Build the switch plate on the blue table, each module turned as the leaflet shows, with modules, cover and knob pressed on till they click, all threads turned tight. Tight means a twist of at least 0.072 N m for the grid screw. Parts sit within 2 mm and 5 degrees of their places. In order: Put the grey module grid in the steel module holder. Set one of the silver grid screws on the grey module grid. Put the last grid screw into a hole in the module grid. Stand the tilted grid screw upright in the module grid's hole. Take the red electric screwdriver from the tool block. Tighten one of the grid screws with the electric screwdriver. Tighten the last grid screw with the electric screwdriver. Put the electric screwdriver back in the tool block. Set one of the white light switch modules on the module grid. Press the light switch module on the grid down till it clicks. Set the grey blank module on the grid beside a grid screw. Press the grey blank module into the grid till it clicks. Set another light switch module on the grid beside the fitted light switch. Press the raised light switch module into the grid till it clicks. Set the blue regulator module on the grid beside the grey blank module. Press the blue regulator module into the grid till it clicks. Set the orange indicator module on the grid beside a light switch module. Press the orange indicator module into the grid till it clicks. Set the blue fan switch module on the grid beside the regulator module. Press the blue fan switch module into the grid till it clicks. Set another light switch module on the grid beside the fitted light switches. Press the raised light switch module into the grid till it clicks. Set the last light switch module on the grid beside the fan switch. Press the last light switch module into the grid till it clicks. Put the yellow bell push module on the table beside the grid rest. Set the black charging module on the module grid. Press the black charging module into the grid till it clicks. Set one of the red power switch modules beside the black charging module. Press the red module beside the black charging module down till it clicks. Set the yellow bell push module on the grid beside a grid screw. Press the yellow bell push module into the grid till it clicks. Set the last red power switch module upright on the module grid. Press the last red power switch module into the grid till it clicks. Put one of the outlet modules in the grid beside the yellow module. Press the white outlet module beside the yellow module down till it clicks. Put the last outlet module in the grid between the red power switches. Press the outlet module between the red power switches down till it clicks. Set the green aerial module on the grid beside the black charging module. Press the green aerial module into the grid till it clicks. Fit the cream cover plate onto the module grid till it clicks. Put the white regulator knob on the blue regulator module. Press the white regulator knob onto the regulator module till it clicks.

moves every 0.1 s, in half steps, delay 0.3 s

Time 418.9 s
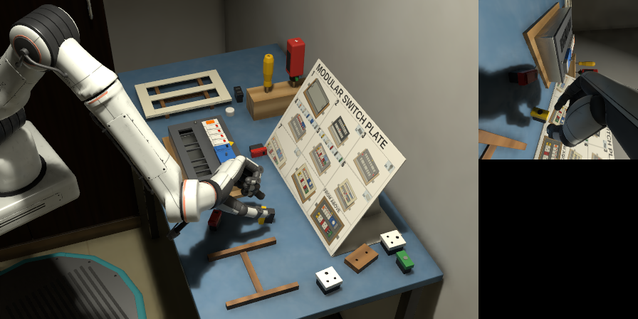C542 R513775513576564512488496599020t521537677i524595678m507562606r486557594l470556585e412654505

Ri500501500
Rm499500500
Ri501501500
R499502502499500502500
R497510500499498504500
R497518500501498506500
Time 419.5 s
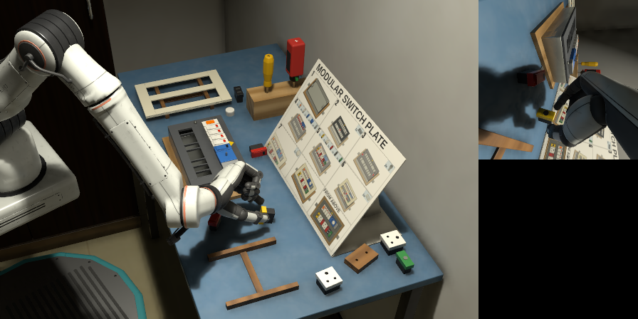C542 R513777513576564512488496599020t521537677i526595678m505562606r486557594l470556585e413654504

R497520500
R499518502m499500500
R499514502
R497510500
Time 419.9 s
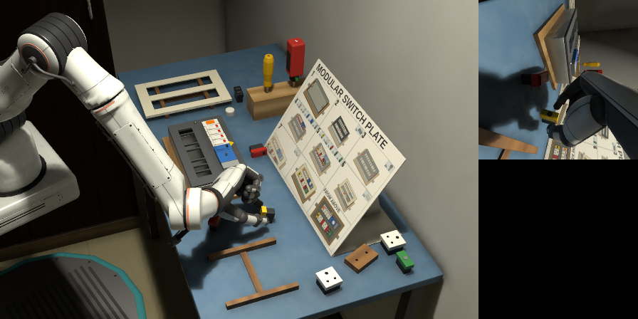C542 R513781513574567512487496599020t521537677i527596678m505562606r486557594l470556585e415656504

hold
Ri501500500
Rm499500500
hold
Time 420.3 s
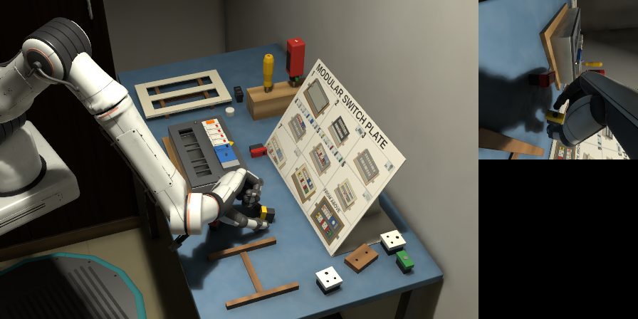C542 R513783513574566512487496599020t521537677i527596678m505562606r486557594l470556585e416658503

Rt500505500i498500500
hold
Rt500505500
R499500502t500504500i499499500
Rt500504500i500499500m499500500
Rt500504500
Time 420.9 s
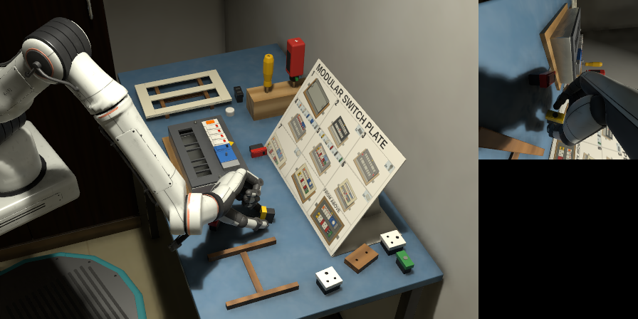C542 R513783513574566512487496599016t521541677i527596678m504562606r486557594l470556585e416657503

Rt500504500i500499500
Rt500504500i500499500m499500500
Rt500504500
Rt500504500i500504500m498500500
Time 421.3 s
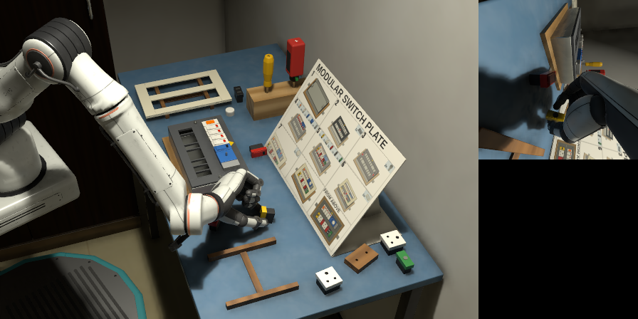C542 R513783513574566512487496599011t521546677i528595678m504562606r486557594l470556585e416658503

Rt500504500i500504500
Rt500504500i500504500
Rt500504500i500504500
R497496500t500504500i500504500
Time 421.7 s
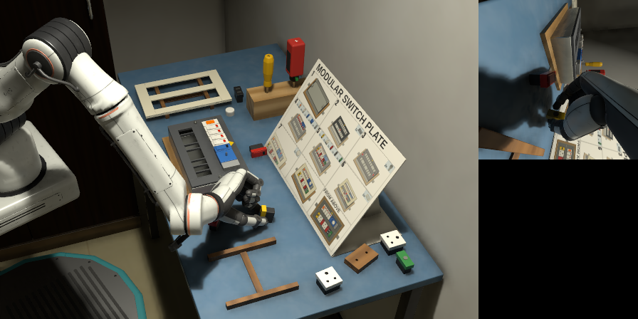C542 R513783513574566512487496599007t521551677i529597678m503561605r486557594l470556585e416658503

R497496500497500500500t500504500i500504500
Rt500504500i500504500m499500500
R499496502500500500500t499504500i499504500
R499484502t500503498i500498499m499500499r500500499l501500499
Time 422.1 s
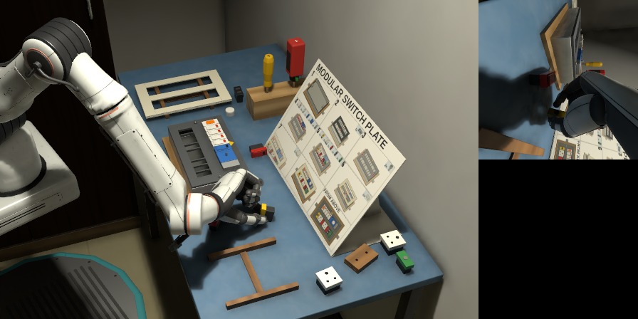C542 R513783513574567512487496599005t522555677i530602678m502561605r486557594l470556585e416657503

R497470500t501511495i500487497m500500496r500500496l501500496
R497450500t502518492i501478496m500499495
R499434502t499495502i498505501m500501501r500500501l500500501
R499426502t499487504i498510502
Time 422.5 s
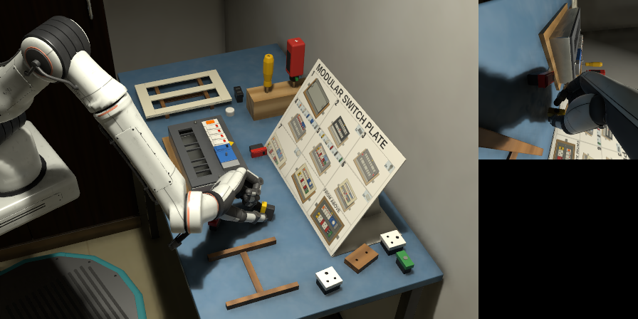C542 R513781513574567512487496599002t521560676i530605678m501561605r486557593l470556584e414655504

R498430503t500494502i498502500m501501501r500500501l500500501
R499446502t500496501i496502500m502500501r500500501l500500501
R499462502t500501501i496501500m503500501
R501480506498496496500i495502501m503501502
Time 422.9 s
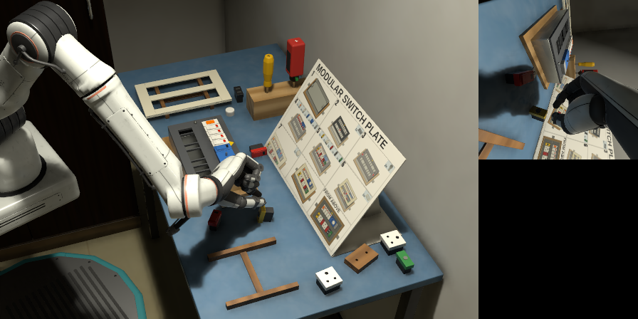C542 R513767513574567512488497599003t521559676i530604678m502562604r486557593l470556584e407648508

R503490510494490491500i497499500m503501501
R505496511493488490500i498498500m502501501
R505498511493488490500i499497500
R503496512491486489500i499497500
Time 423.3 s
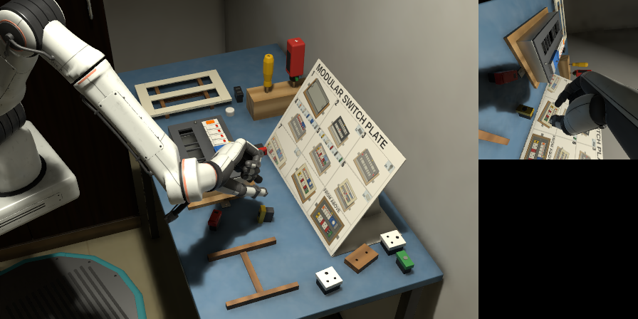C542 R513760514575565512485498599002t521559677i525605678m505561604r486557594l469556585e405646510

R504496515489484487500i499497500
R504494515491484486500i499496500m501500501
R504494518489482485500i499496500
R505494521489480482500i499496500
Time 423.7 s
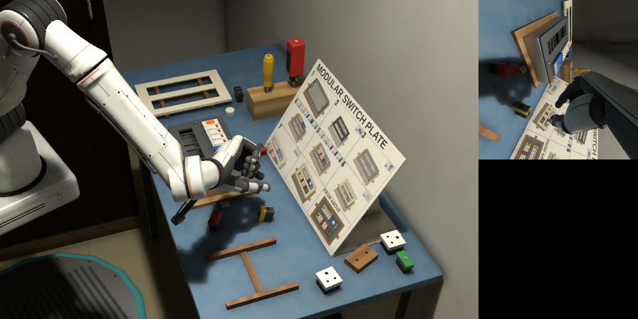C542 R514760517578560516475506597001t522559677i524602678m507562605r486557594l469556585e405647510

R505492524487478481500t500499500i499495500
R506492526486474478500i499495500
R506492529485472477500i499495500
R505492534484470474500t500499500i500494500
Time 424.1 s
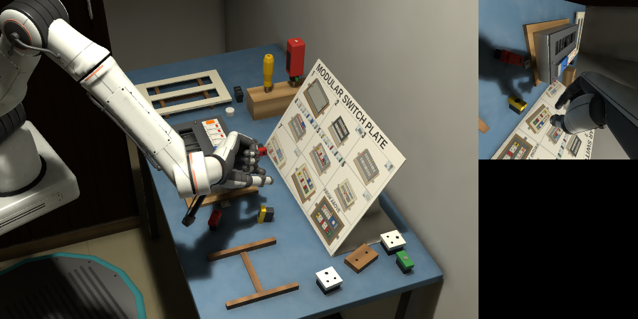C542 R516758521583551523463518591000t521559677i523599678m508561605r486557594l469556585e406647511

R505488538484466471500t500499500i500494500
R503488540484464468500i500494500
R503488544483462465500t500499500i501493499
R499486549484458461500t500499500i501493499
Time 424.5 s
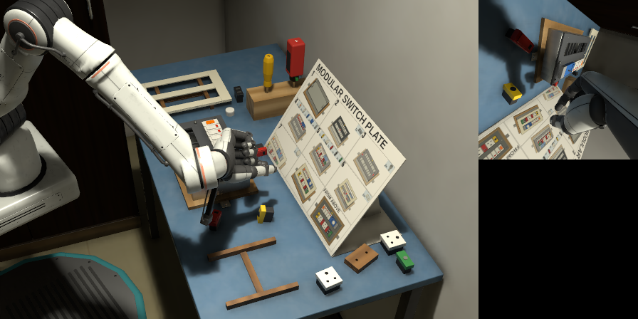C542 R518756529585538537450537578000t521558677i522593679m508561605r486557594l469556585e408648513

R497484552483454458500i501494500
R494484555485452457500t500499500
R490484557484450454500i500496500
R484484563484448451500i500495500
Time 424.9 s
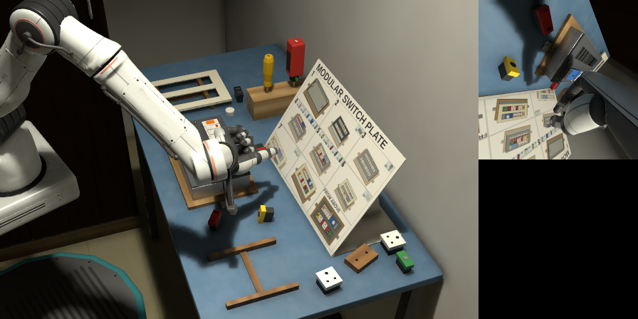C542 R518752540578521559443561555000t521557677i524585678m508561606r486557594l469556585e410649515

R479482564486446448500i500495500
R473484564487442446500i500495500
R469486564490440446500i500495500m501500500
R464486563493438445500t501510497i501490496m501500497r500500498l501500498
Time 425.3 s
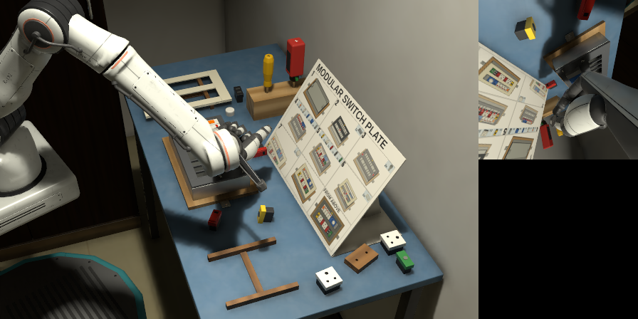C542 R514748554555505584454585525000t521557677i524580679m508562606r486557594l469556585e413650518

R459488559494438444500t502521493i503481492m501499495r500500496l501501496
R453490555498438442500t502523492i503480491r500500496
R450492552501436441500t502514496i502488496m500500495r500500496l501501496
R449496547502436442500t501504499i501496499m500500495r500500496l501501497
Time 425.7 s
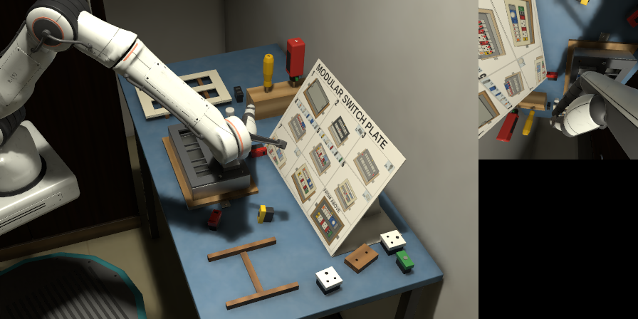C542 R505745569511497599487599504000t521558676i524574678m509562604r486557593l470556584e415651522

R448498541504436444500t501501499i501499499r500501496l501501497
R445500534507434443500t500501499i500498499m500500496r500501496l500501497
R447504528509436447500i500498499m500501497
R451506524512436449500m500501499r499501499l500500499
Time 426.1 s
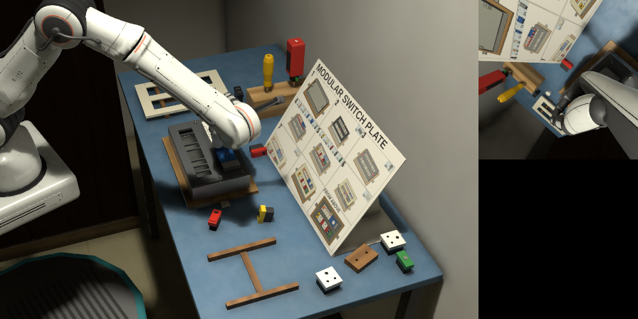C542 R491744580463503593529595509000t521559676i524576678m509561597r486557587l470557579e418652526

R451508519514438451500t501502499m500501501l500499501
R455510514515438452500r499501501
R460508511517440453500m500500501
R465512507519442457500m500500501
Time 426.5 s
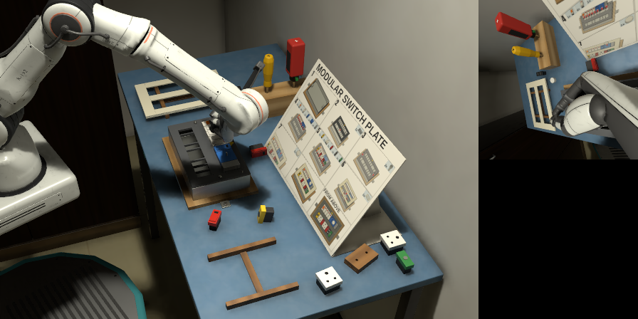C542 R479746584427520566553576536000t521558676i523576678m509562595r486558584l469558576e419654531

R469512505518446461500
R475512504519448464500
R476512502519450467500
R479512502517452470500
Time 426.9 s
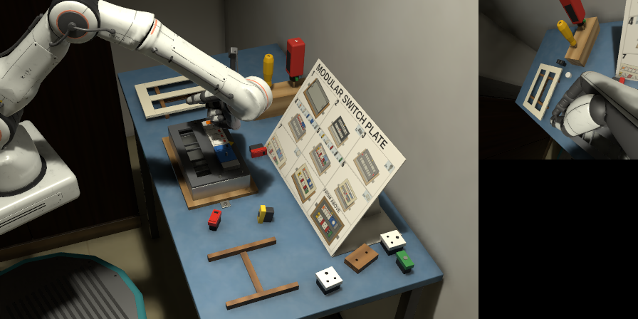C542 R470750585415541533552551569000t521558676i523576678m509562596r485559585l469557577e421655535

R484510501517456473500
R489510502518460476500
R490510500516464477500
R490508503515466479500
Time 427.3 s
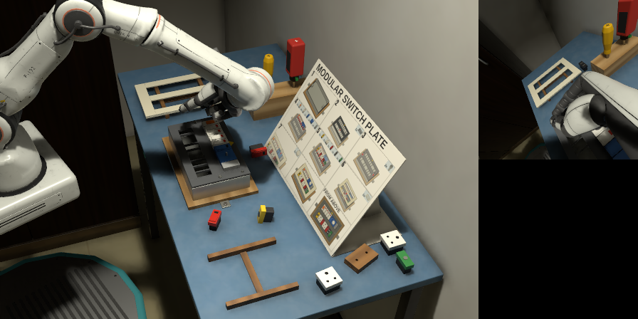C542 R466754584420560509532529590000t521558676i523576678m509562596r485559585l469557577e422656539

R493508503513468482500
R496506502513472485500
R496506502512476487500
R494502501507486493500
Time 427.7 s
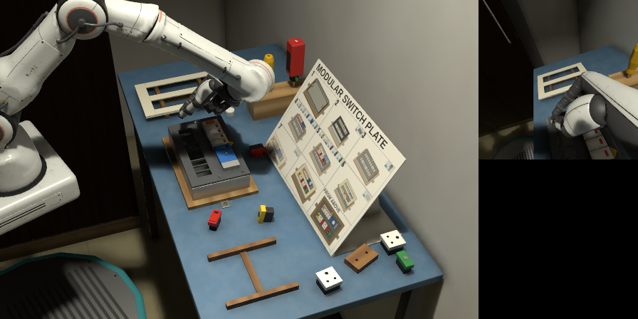C542 R465757584431572496509514599000t521558676i523576678m509562596r485559585l469557577e422657541

hold
hold
R498502499504492495500
R497504500509484491500
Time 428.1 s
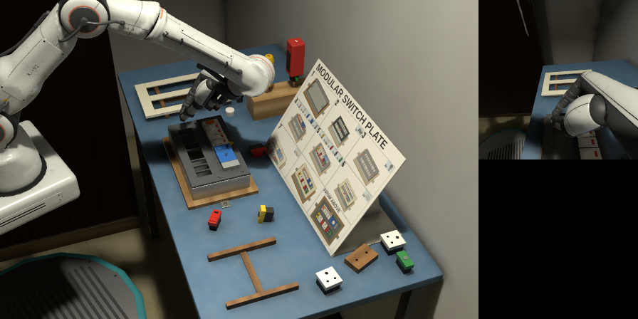C542 R464759584438578492495506600000t521558676i523576678m509562596r485559585l469557577e422657542

R497504500509482491500
R497504500507482490500
R498502503506484492500
R498500503507486493500
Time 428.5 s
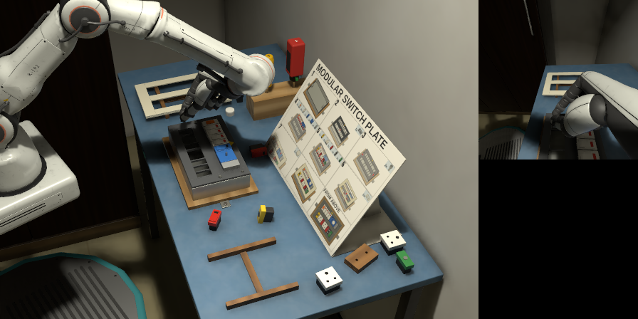C542 R465760584442581491488503599000t521558676i523576678m509562596r485559585l469557577e422657543

R499502502507488493500
R499502502506488495500
R497502500
R498504499501498498500
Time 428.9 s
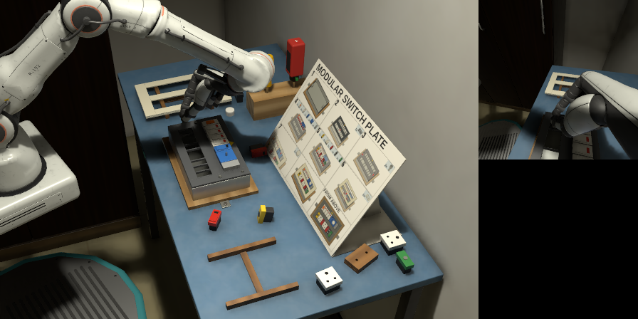C542 R465761584448585489476498597000t521558676i523576678m509562596r485559585l469557577e422658544

hold
hold
hold
R497480500t500499500i500501500m500500501r500500501l501500501
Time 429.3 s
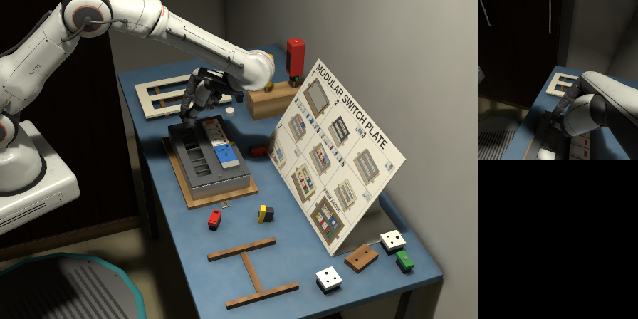C542 R465762584451586488472497596000t521558676i523576678m509562596r485559585l469557577e423658545

R499464504498506499500t500486502i499514502m500500503r500500503l501500502
R501462518492524497500t500471501i498528501m500499508r500501505
R501472533486544495500t500469500i498528500r500501505l500500502
R500488547481560491500i498521499r500500503l500500502
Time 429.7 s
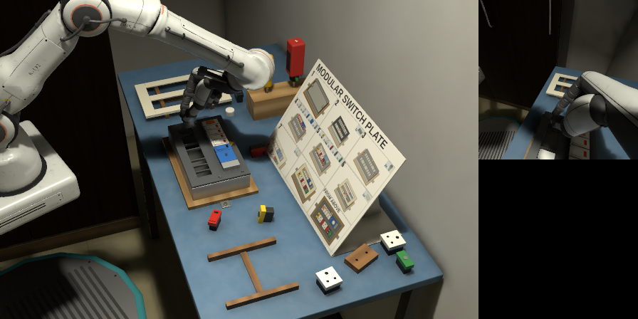C542 R465758585451586489473497596000t521555676i523579678m509562598r485558587l469557578e421656544

R502502556479572492500m500500502r500499502l500500502
R500510557477574494500i500503500r500499502l500500502
R503510557478574496500l501500502
R503510554480570498500r500499502
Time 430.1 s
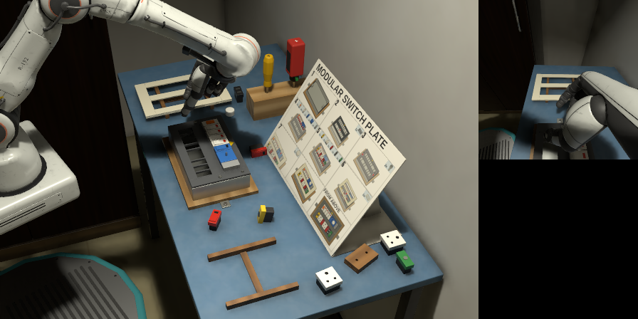C542 R466756595451587497515512598039t521525676i521609679m509561605r486559591l469557581e410647544

R505510551481568499500l501499501
R508510547486564499500t500501500l500499501
R510508544488562499500
R510510537491558499500l501499501
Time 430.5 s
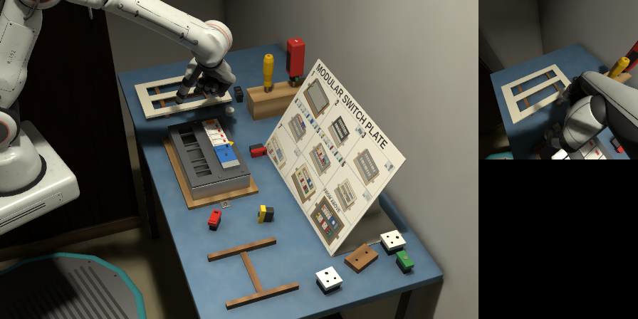C542 R467758607451587508561528574040t521524676i521609679m509561605r486557594l469557583e399641546

R513508534494554498500
R512508531494552498500
R512506528495548496500
R512506524495542496500
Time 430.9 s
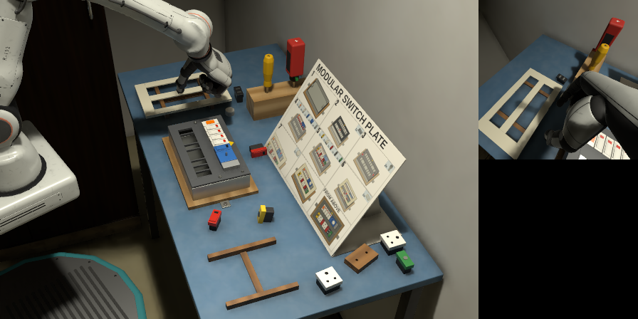C542 R471761617456587522586534538039t521525676i521609679m509561605r486557594l470555584e393639548

R514506522495540494500
R515506521495538494500i500499499
R513506519495536494500
R514508518495538494500
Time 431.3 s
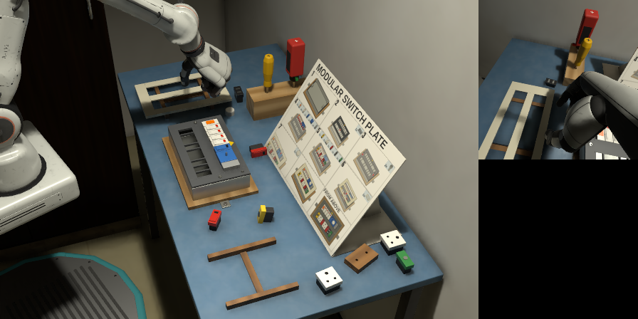C542 R474762623467589532594533506039t521525676i521609679m509561605r486557594l470555584e390638551

R514506518495538494500
R516506519493538493500
R520506520491542491500
R524508522490544490500
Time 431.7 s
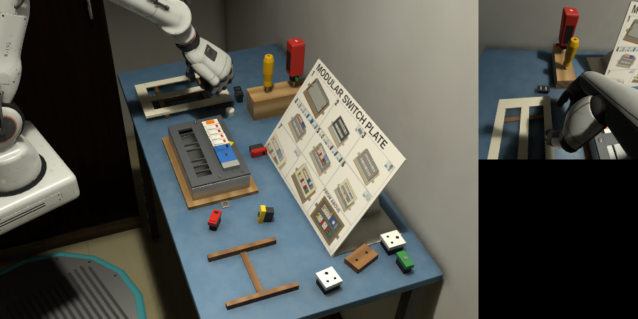C542 R478764627480591537593529478039t521525676i521608678m509561605r486557594l470555584e390639555

R530508527487552488500
R535510530482562487500
R539510531479564488500
R538512530480558490500
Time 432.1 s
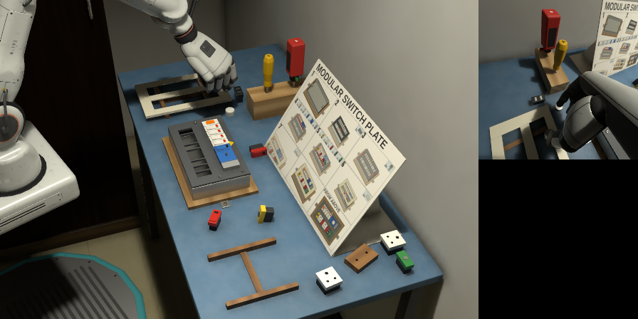C542 R485766632499594534581521446039t521525676i521608678m509561605r486557594l470555584e393643564

R534512527480552493500
R530514524484546495500
R523518519487538498500
R523518516488536499500
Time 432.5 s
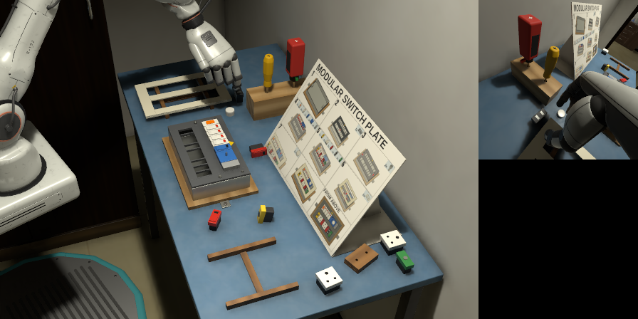C542 R495768637517597516550505414039t521525676i521608678m509561605r486557594l470555584e402659583

R518524513491530499500
R511536508494518498500
R505532504497508500500
hold
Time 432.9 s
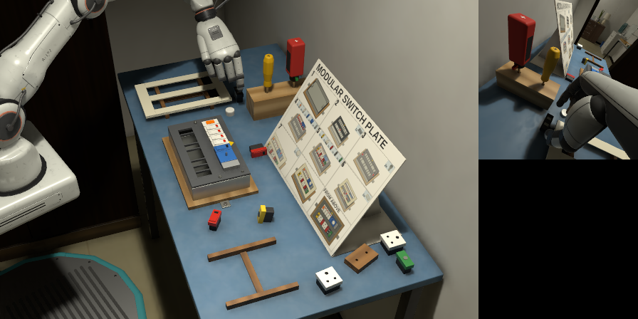C542 R500772641521598502525497403039t521525676i521608678m509561605r486557594l470555584e410679594

R500500497
hold
hold
hold
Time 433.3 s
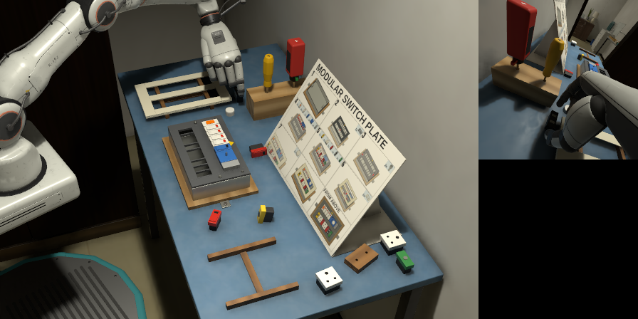C542 R500776642521598500521495402039t521525676i521608678m509561605r486557594l470555584e412685596

R500498497
R501498496
hold
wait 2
R500510497t500505500i500496500
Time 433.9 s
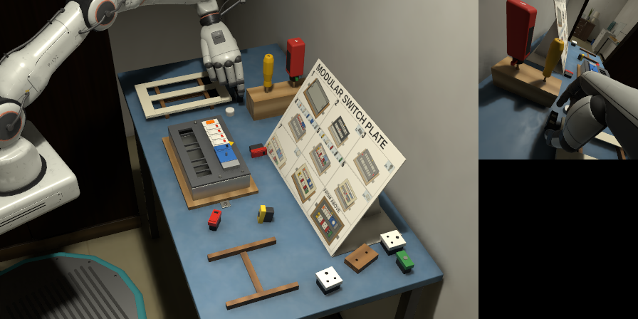C542 R501776641520598500522495402039t521525676i521608678m509561605r486557594l470555584e412685596

R500520497500500497500
R500524497
R500518500t500504500i500496500
Rt500504500
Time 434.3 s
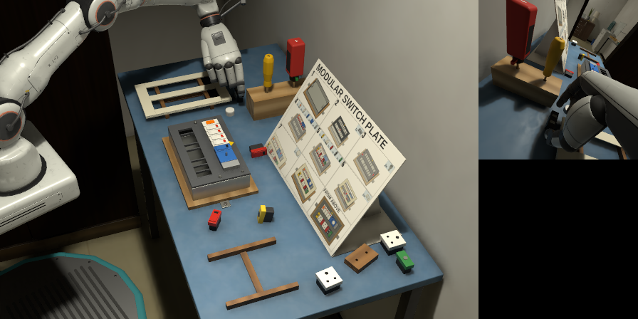C542 R501779641521598500522495402034t521528676i521605678m509561605r486557594l470555584e412686596

Ri500496500
Rt501503500i500497500
Rt501503500i500497500
Ri499497500
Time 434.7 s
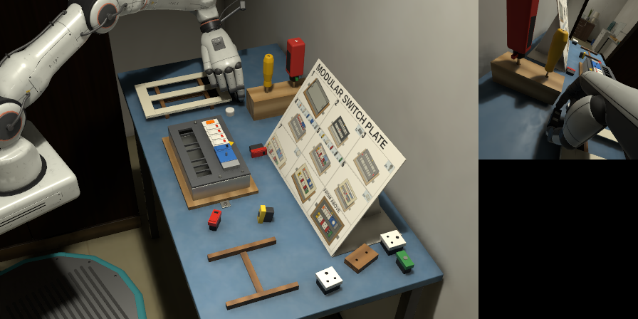C542 R501781641522598500522495402028t521532676i522601678m509561605r486557594l470555584e413687597

R498494496t500503500i500497500
R499480494500502500500t500498500i500501500
R497462488502506501500t500507499i501493499m500501498r500500498l500500499
R489446460502516501500t501516496i502483496m500500496r500500496l501500496
R482436433500530500500t502525494i503476494m500499495r500500496
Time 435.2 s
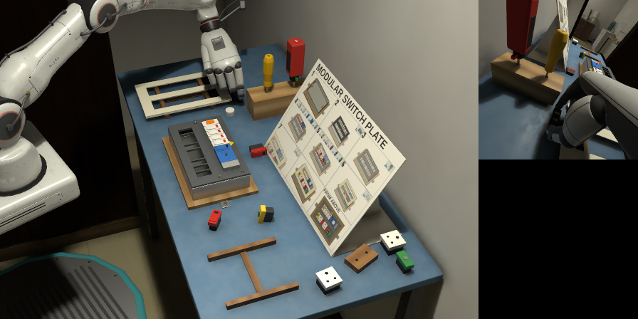C542 R501780641522598500521495402024t522535676i521599678m509561605r486557594l470555584e412686597

R476440411500540500500m500500495r500500496l501501496
R474448397499546502500i503477494m500500495r500500496l501501496
R473452391499550502500t502523494m500500496r500500496
R472454388498552503500m500500496r500501496l500501497
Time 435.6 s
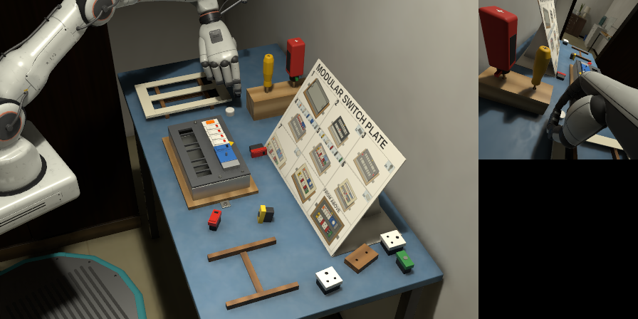C542 R498769631522598497505496400021t522537676i522597678m509561601r486557590l470555581e412675590

R469458386498552503500m500500496r500501496l500501497
R469466386498552503500m500500496r500501496l500501497
R470470384496554502500m500500496r500501496l500501497
R471476380498556503500
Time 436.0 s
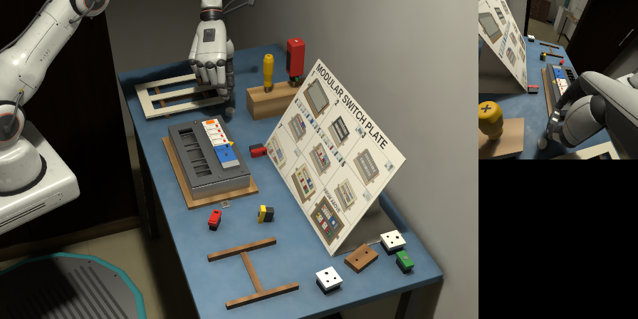C542 R492758607519598490469497405021t522536676i522597678m509561595r486557586l470557577e412664579

R471484380498554503500m500502498r499502498l500501498
R470490382498554503500
R469494379498556503500
R470500382499554502500m500501499r500502499l500501500
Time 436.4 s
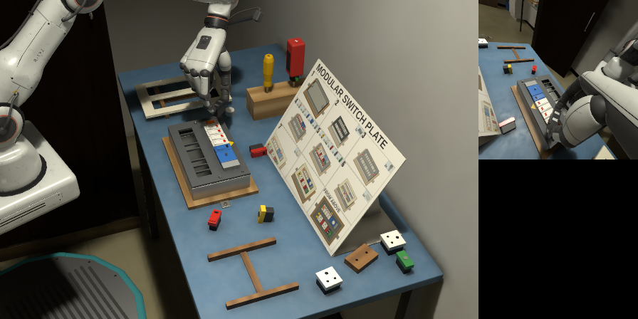C542 R486752582514598484435497424021t522536676i522597678m509562591r486558581l469558573e413656566

R474516392499548502500
R477532412498540503500
R487540446498524503500
R492538477499510502500
